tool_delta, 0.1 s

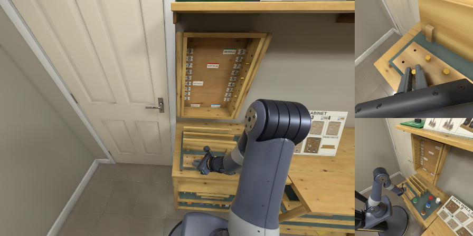R 106 670 367, -55 71 44, 61 -1 79, 11. Base. Camera 1563, 0 65 76, 100 0 0

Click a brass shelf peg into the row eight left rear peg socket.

R500500500500500500490 B500500500
